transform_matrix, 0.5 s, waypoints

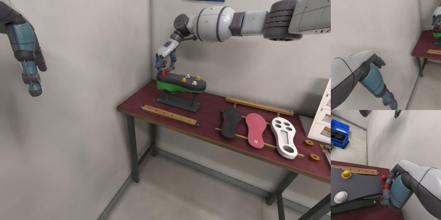R 804 -241 159, 0 0 -100, -5 100 0, 5, tips 24 39 133, 27 73 135, 9 55 93. L 539 271 336, 0 0 -100, -100 0 0, 119, tips 21 13 152, 30 -130 154, 6 -130 154. Base. Camera 86 195 497, 69 -43 -58, -50 -86 4
right matrix: -0.999 -0.050 0.003 0.804 -0.050 0.999 -0.001 -0.241 -0.003 -0.001 -1.000 0.159; gripper: 0.005; thumb: 0.024 0.039 0.133; index: 0.027 0.073 0.135; middle: 0.009 0.055 0.093
left matrix: 0.001 -1.000 -0.001 0.539 -1.000 -0.001 0.000 0.271 0.000 0.001 -1.000 0.336; gripper: 0.119; thumb: 0.021 0.013 0.152; index: 0.030 -0.130 0.154; middle: 0.006 -0.130 0.154
base: 0.000 0.000 0.000

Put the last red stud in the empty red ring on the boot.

right matrix: -0.888 0.460 -0.009 0.803 0.460 0.888 -0.011 -0.244 0.003 -0.014 -1.000 0.158; gripper: 0.000; thumb: 0.024 0.043 0.132; index: 0.027 0.070 0.134; middle: 0.009 0.054 0.085
left matrix: 0.000 -1.000 0.000 0.537 -1.000 0.000 0.000 0.270 0.000 0.000 -1.000 0.336
